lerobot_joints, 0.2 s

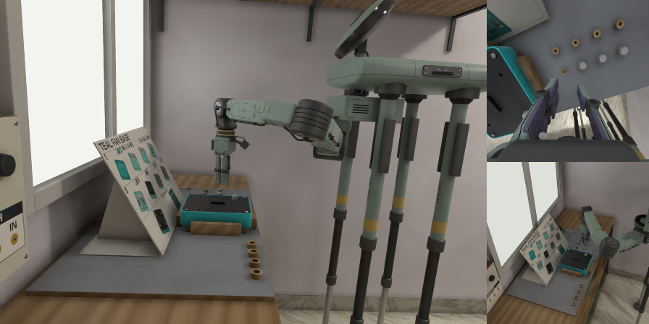R joints -69 105 79 125 72 91 143, 602 29 869, -1 1 -100, -36 -93 -1, 34. Torso joints 586. Base. Camera 600 1152 1144, -5 -98 -19, -100 4 6
{"j1.pos": -69.1, "j2.pos": 104.8, "j3.pos": 79.1, "j4.pos": 125.0, "j5.pos": 71.6, "j6.pos": 91.0, "j7.pos": 143.5, "grip.pos": 28, "t1.pos": 585.6, "forward.pos": 0.0, "left.pos": 0.0, "turn_left.pos": 0.0}

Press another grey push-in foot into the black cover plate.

{"j1.pos": -63.2, "j2.pos": 103.7, "j3.pos": 81.5, "j4.pos": 124.2, "j5.pos": 74.2, "j6.pos": 89.3, "j7.pos": 144.9, "grip.pos": 28, "t1.pos": 585.5, "forward.pos": 0.0, "left.pos": -0.1, "turn_left.pos": 0.0}
